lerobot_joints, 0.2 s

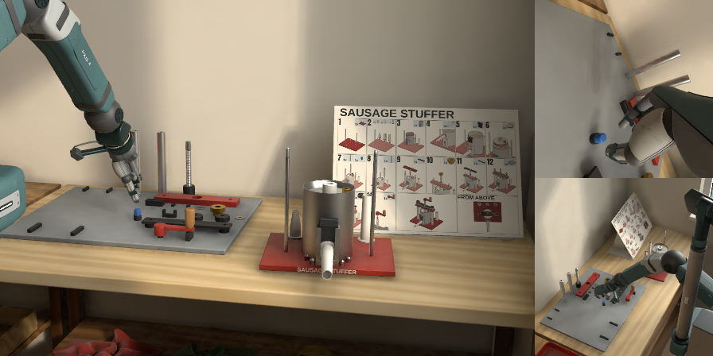R joints -89 57 82 1 -28, 76 689 924, 29 10 -95, -36 93 -1, 17, tips 15 24 125, 15 69 125, 6 43 74. Torso joints 730. Base. Camera 831 -814 1391, -27 93 -25, 96 29 1
{"j1.pos": -88.9, "j2.pos": 56.6, "j3.pos": 82.1, "j4.pos": 1.1, "j5.pos": -28.1, "grip.pos": 18, "thumb_x.pos": 15.0, "thumb_y.pos": 24.5, "thumb_z.pos": 124.7, "index_x.pos": 15.1, "index_y.pos": 69.3, "index_z.pos": 125.3, "middle_x.pos": 6.3, "middle_y.pos": 43.4, "middle_z.pos": 73.9, "t1.pos": 730.0, "forward.pos": 0.0, "left.pos": 0.0, "turn_left.pos": 0.0}

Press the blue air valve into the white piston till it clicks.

{"j1.pos": -88.8, "j2.pos": 57.0, "j3.pos": 82.0, "j4.pos": 0.7, "j5.pos": -28.1, "grip.pos": 18, "thumb_x.pos": 14.9, "thumb_y.pos": 24.4, "thumb_z.pos": 124.5, "index_x.pos": 15.0, "index_y.pos": 69.6, "index_z.pos": 125.3, "middle_x.pos": 6.3, "middle_y.pos": 43.4, "middle_z.pos": 74.0, "t1.pos": 730.0, "forward.pos": 0.0, "left.pos": 0.0, "turn_left.pos": 0.0}
